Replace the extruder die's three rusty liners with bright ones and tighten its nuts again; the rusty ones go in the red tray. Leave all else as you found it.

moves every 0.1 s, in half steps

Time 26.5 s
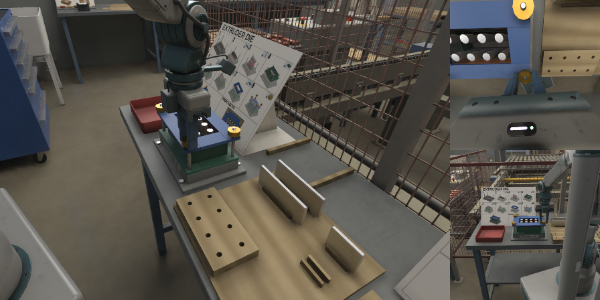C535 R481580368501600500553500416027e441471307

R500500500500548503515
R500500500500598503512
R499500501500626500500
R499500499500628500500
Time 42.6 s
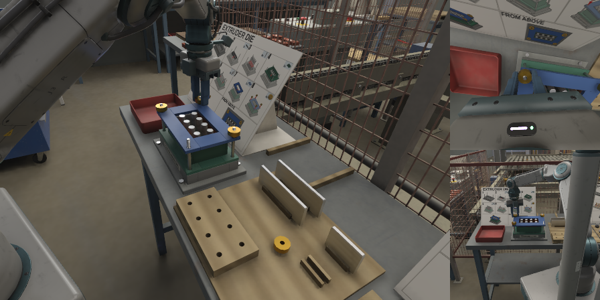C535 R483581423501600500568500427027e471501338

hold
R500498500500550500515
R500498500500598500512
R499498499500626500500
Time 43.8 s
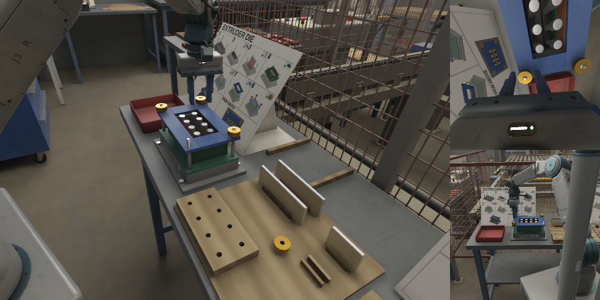C535 R483581423500600500403500475039e456492344

R501500499500626500500
R500500500500628500500
R500500500500628500500
R500500500499628501500
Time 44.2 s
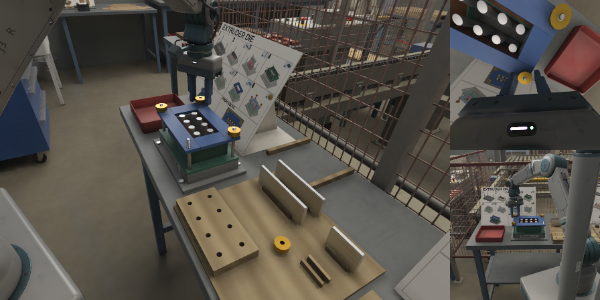C535 R483581423500600500419500558039e450490347

R500500500500626500500e478496512
R500500500500626500500
R500500500500626500500
R500500500499628501500
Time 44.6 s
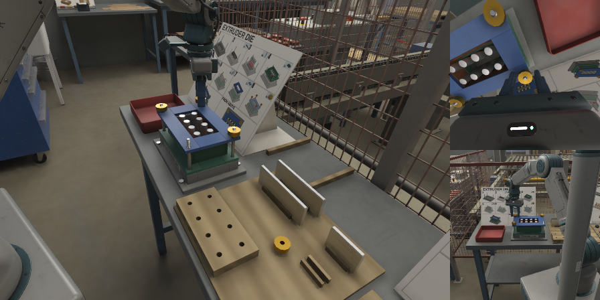C535 R483581423500600501493499600039e445489350

R500500500497628500500
R500500500497628500500
R500500500499626499500
R501500499500626500500
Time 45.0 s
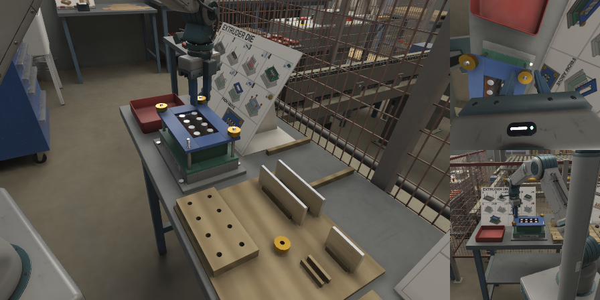C535 R483581423500600500572500569039e439489354

R501500499500628500500
R500500500500628500500
R497500500499618499500
R499500499499578499500
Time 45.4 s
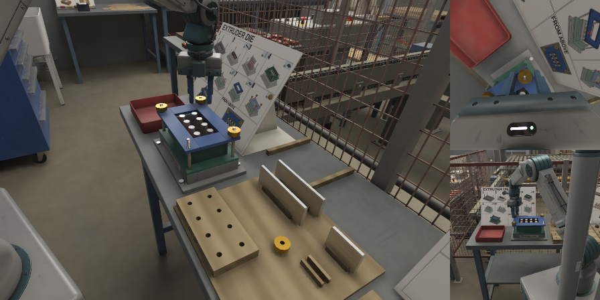C535 R483581423500600500600500490039e433490357

hold
R503500500500506500500
hold
R500500500
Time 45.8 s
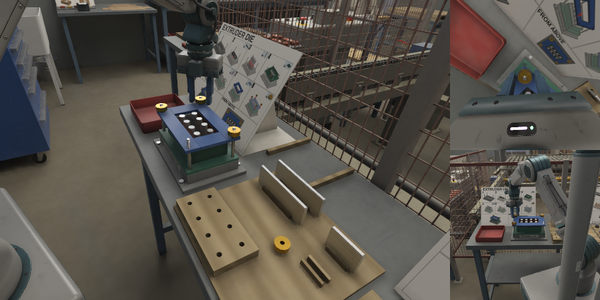C535 R483581423500600500597500475039e432490358

R499500499500472500479
R500500500500426500500e522496485
R500498500501390501500
R500498500501376501500
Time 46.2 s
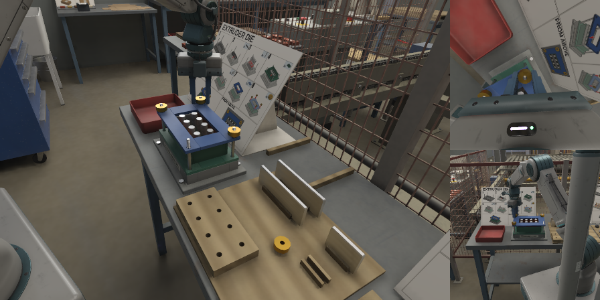C535 R483581423500600500598500517027e436489356

R500498500501372501500
R499498501501372501500
R499498501501372501500
R497498500501372501500
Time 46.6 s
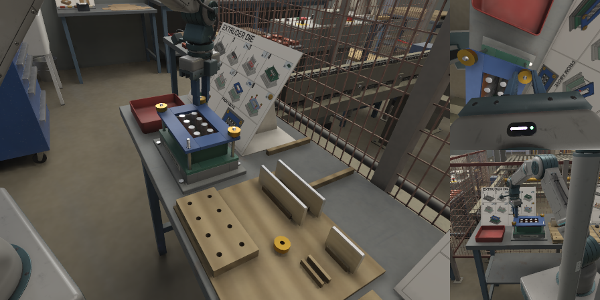C535 R483581423500600500550500587027e441489353

R497498500501372501500
R499498499501374501500
R499498499501374501500
R499498499501372501500
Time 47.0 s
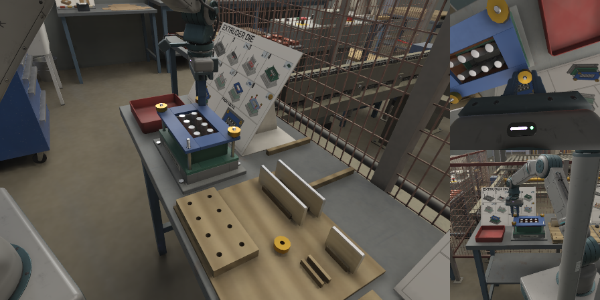C535 R483581423501600500465500594027e446490350

R497498497501372501500e536506480
R497498497501372501500
R497498497501374501500
R497498497500374503500
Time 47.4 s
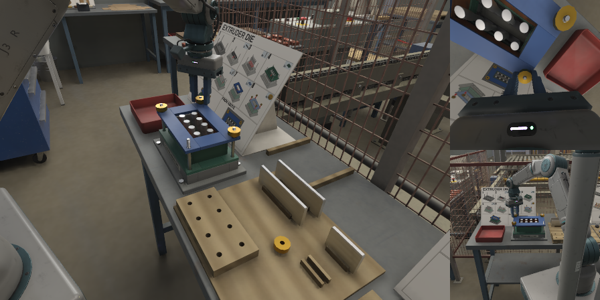C535 R483581423501600500405501533027e452491346

R497498497500372503500
R499498496500372503500
R500498497501372501500
R500498497501374501500
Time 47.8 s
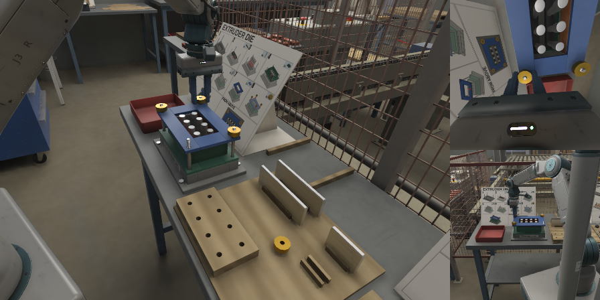C535 R483581423501600500415501448027e458493343

R500498497500374500500
R500498497500372500500e537520484
R500498497500372500500
R501498499500372500500
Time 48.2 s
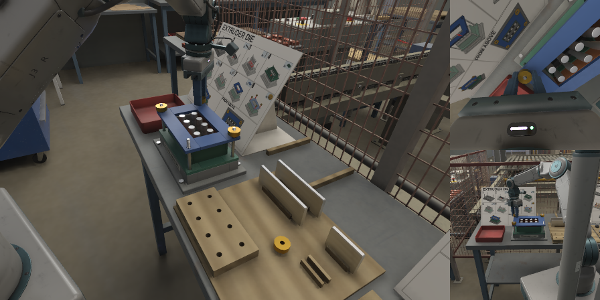C535 R483581423500600500486501401027e465496340

R501498499500374500500
R501496499500372500500
R501496499500398500500
R500496500500446500500
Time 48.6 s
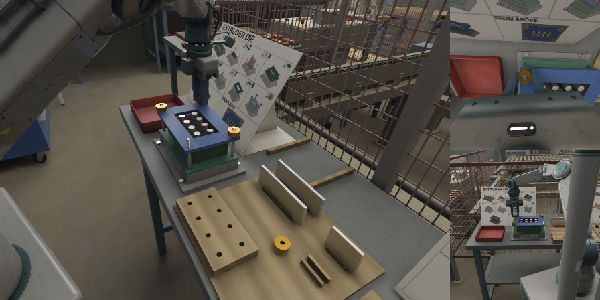C535 R483581423500600500563500422027e470500338

hold
hold
R500498500500548500514
R500498500500598500512e480486508
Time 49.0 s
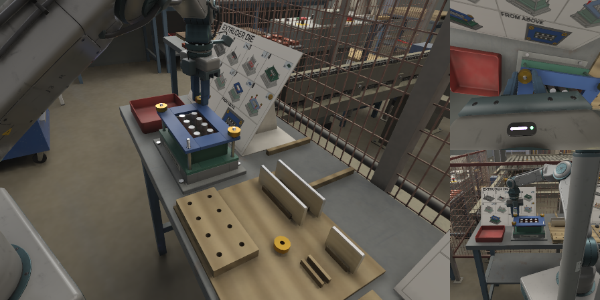C535 R483581423500600500561500421041e470500338

R500498500499626501500
R500500500499628501500
R500500500500628500500
R499502499499626499500
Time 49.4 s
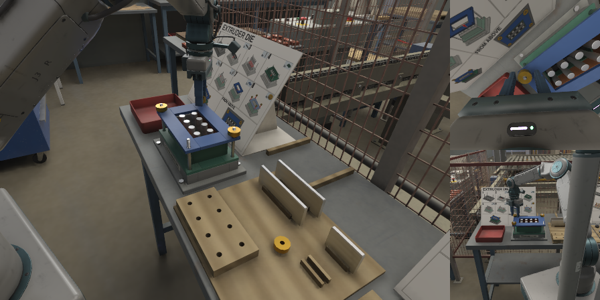C535 R483580423500600500478500402039e464496340

R499500499500626500500
R500500500500628500500
R500500500500628500500
R500500500499626501500e476490515
